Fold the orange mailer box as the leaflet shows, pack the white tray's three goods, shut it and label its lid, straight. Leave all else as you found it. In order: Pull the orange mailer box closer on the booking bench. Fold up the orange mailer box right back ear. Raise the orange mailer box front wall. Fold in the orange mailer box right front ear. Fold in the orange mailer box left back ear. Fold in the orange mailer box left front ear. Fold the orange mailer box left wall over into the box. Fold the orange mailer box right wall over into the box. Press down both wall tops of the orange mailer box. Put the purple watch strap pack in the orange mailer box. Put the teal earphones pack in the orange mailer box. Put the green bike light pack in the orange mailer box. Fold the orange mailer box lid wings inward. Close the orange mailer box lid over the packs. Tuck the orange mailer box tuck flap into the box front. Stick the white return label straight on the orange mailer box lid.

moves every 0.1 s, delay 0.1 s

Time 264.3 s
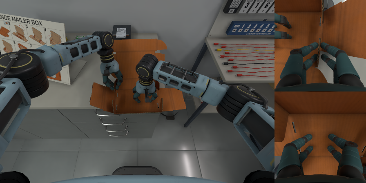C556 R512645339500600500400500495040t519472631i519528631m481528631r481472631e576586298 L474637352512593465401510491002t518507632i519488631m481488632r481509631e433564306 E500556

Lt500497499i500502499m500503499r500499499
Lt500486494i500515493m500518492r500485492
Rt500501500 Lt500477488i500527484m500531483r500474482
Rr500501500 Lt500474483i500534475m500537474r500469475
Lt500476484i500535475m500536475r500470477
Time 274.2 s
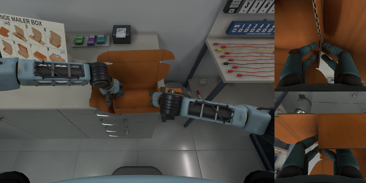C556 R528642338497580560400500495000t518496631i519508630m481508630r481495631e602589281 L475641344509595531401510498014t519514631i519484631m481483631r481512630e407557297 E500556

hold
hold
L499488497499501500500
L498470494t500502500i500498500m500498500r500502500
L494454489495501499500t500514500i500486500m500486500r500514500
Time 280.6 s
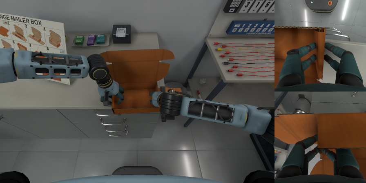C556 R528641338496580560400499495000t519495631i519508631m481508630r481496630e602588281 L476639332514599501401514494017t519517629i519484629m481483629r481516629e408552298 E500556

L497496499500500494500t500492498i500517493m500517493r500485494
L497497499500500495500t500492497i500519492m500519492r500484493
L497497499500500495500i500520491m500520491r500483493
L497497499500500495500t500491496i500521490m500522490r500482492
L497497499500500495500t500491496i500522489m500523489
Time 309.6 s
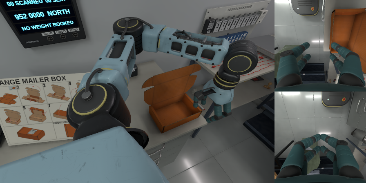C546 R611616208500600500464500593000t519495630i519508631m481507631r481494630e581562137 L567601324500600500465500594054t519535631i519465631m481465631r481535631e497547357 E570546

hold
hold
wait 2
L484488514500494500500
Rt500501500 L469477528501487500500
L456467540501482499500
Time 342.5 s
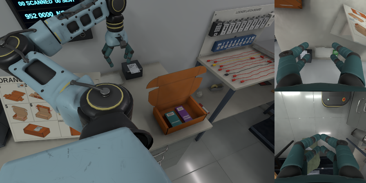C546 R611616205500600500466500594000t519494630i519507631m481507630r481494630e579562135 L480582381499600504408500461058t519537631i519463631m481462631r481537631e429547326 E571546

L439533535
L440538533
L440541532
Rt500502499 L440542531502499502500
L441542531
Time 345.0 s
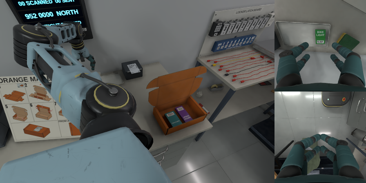C546 R611616205500600500466500594000t519494630i519508631m481507630r481494630e580562135 L428616412497600506409499459058t519537631i519463631m481462631r481537631e437542335 E571546

L499499499
hold
hold
Rt500502500
hold
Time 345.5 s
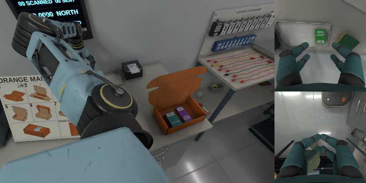C546 R611616205500600500466500594000t519494630i519507631m481507630r481494630e580562135 L427616412497600506409500459058t519537631i519463631m481462631r481537631e440538336 E571546

Lt500501500i500499500r500501500
Rt500502499 L500516498
L500539498
L500560498
L499571499
L500564499
L500548499
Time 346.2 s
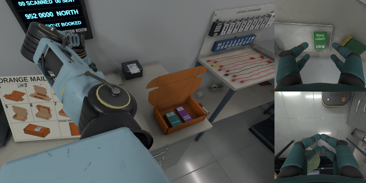C546 R611616205500600500466500594000t519494630i519508631m481507630r481494630e580562135 L427631412497600506409500458060t519538631i519462631m481462631r481538631e441546339 E571546

L501533499
L501523499
L501515499
hold
hold
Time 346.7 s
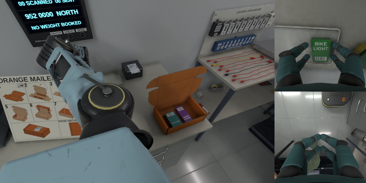C546 R611616205500600500466500594000t519494630i519508631m481507630r481494630e579562135 L428646412497600506409500459060t519538631i519462631m481462631r481538631e443555342 E571546

Lt500497500i500502500m500502500r500498500
Lt500495500i500505500m500505500r500495500
Lt500495500
Lt500495500i500505500m500505500r500495500
Lt500495500i500505500m500505500r500495500
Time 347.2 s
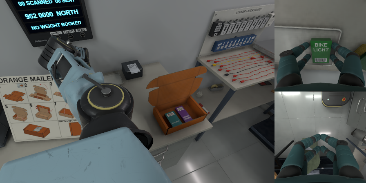C546 R611616205500600500466500594000t519494630i519508631m481507630r481494630e579562135 L428647412497600506409500459053t519534631i519465631m481466631r481535631e444556343 E571546

Lt500495500i500505500m500505500r500495500
Lt500501500i500501500m500501500r500499500
Lt500498499i500505499m500505499r500495499
Lt500494499i500511498m500510498r500490498
Lt500490498i500514497m500514497r500486497
Lt500491499
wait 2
L500477498
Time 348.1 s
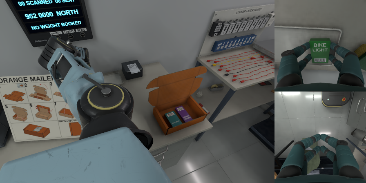C546 R611616205500600500466500594000t519494630i519508631m481507630r481494630e580562135 L428647412497600506409500459045t519530631i519469631m481470631r481531631e444556343 E571546

L503456496e490467489
L513441490e486452482
L525437484
L537440477
L545443473
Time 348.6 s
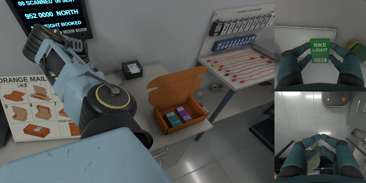C546 R611616205500600500466500594000t519494630i519508631m481507630r481494630e580562135 L431633410497600506409500458045t519530631i519469631m481470631r481531631e440544338 E571546

L549446471
L551448470500501499500
L551449469
L551449468
L550449468
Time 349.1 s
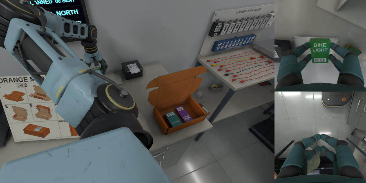C546 R611616205500600500466500594000t519494630i519508631m481507630r481494630e579562135 L449612400496600507409499459045t519530631i519469631m481470631r481531631e438525327 E571546

L551449468499501499500
L552451468e496489481
Rt500501499 L553454469e490503486
L556462469499501499500e486517497
L559469470e488526509
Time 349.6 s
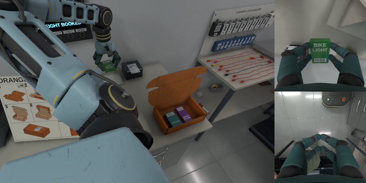C546 R611616205500600500466500594000t519494630i519507631m481507630r481494630e579562135 L469593388496600507408499460045t519530631i519469631m481470631r481531631e437517319 E571546

L564476471e496525520
L567481472e506517526
L569485472
Rt500502500 L571486472500501499500
L571487471
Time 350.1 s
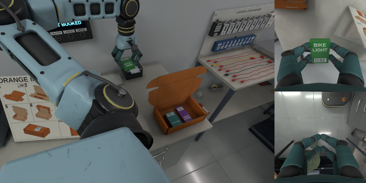C546 R611616205500600500466500594000t519494630i519507631m481507630r481494630e580562135 L494583377496600507408499460045t519530631i519469631m481470631r481531631e437524325 E571546

L571487471
L571487471
L571487471
L572487471499501499500e555518545
L571487471e560519541
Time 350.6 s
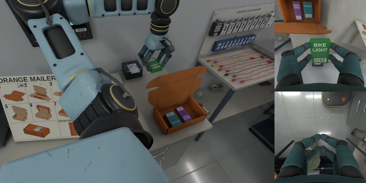C546 R610616205500600500466500594000t519494630i519507631m481507630r481494630e579562135 L521578367496600507408499461045t519530631i519469631m481470631r481531631e451525340 E571546

L569488472e561504529
L566489473e560483512
L562495474
L558504475
L546523480499501498500
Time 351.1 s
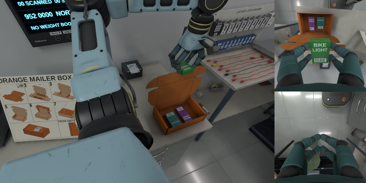C546 R610616205500600500466500594000t519494630i519507631m481507630r481494630e579562135 L548574357495600507408498462045t519530631i519469631m481470631r481531631e473523349 E571546

L533542488
L520558495
L511568501
L506573503500501498500
L503575503
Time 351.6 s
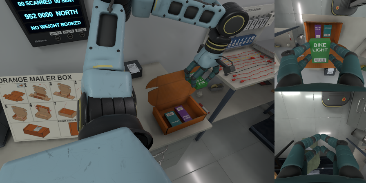C546 R610616205500600500466500594000t519494630i519507631m481507630r481494630e579561135 L561589353496600507407498462045t519530631i519469631m481470631r481531631e488520350 E571546

L503576502
L503576502
L502574502
L501570502
L499564501500501499500
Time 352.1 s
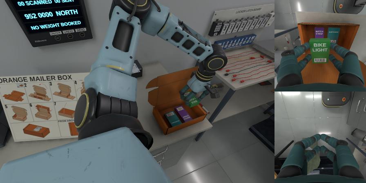C546 R610616205500600500466500594000t519494630i519507631m481507630r481494630e579561135 L563618354496600507407499463045t519530631i519469631m481470631r481531631e497527352 E571546

L498558501
Rt500502499 L498547500
L499536500
L499522500
hold
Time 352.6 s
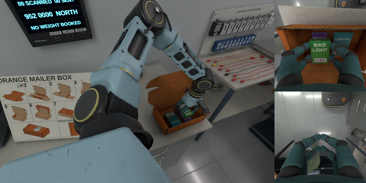C546 R610616205500600500466500594000t519494630i519507631m481507630r481494630e579561135 L563640354496600506407499464045t519530631i519469631m481470631r481531631e507535353 E571546

L499504500
hold
hold
hold
hold
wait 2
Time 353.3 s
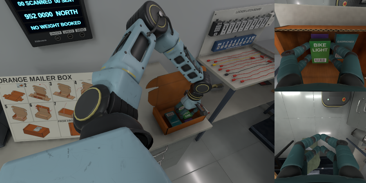C546 R610616205500600500466500594000t519494630i519507631m481507630r481494630e579561135 L563643354497600507407500464045t519530631i519469631m481470631r481531631e508536353 E571546

L498499500
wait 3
R506498502503494499500 Lt500494499i500511498m500511498r500490499
R512497504506488498500t500497500i500501499m500501499r500499500 L499497500t500498500i500504500m500504500r500496500
R518497506509483498500t500487501i500511501m500510501r500490501 L499482500t500501500i500499500m500499500r500501500
R520497506510480498500t500481501i500517501m500516501r500483501 L500464499t500503500i500497500m500497500r500503500
R520496506510480497500i500516501m500515501r500484501 L501449497500502499500t500503500i500497500m500497500r500503500e479478499
